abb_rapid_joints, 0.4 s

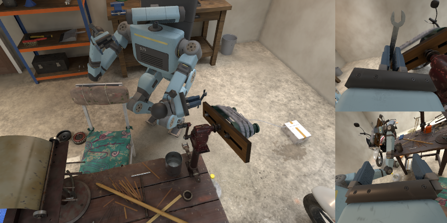R joints 52 12 -19 134 -121 76 30, 452 -60 1173, 44 90 -7, 86 -44 -27, 94. L joints 56 0 20 83 49 87 20, 564 556 1148, -62 75 24, 65 66 -39, 11. Torso joints 137. Camera 1159 767 1731, -59 -36 -73, -52 85 0
T_ROB_R: MoveAbsJ [52.2,12.3,-19.2,133.9,-120.6,76.0,29.6], vmax, fine, tool0;
T_ROB_R: g_MoveTo 94.0;
T_ROB_L: MoveAbsJ [56.3,-0.2,20.2,83.3,48.6,87.2,20.5], vmax, fine, tool0;
T_ROB_L: g_MoveTo 10.8;
Set_torso [136.9];

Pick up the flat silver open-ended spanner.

T_ROB_R: MoveAbsJ [52.1,12.4,-19.1,133.9,-120.6,76.0,29.6], vmax, fine, tool0;
T_ROB_L: MoveAbsJ [56.1,1.9,22.4,82.5,50.8,85.5,21.9], vmax, fine, tool0;
T_ROB_L: g_MoveTo 0.1;
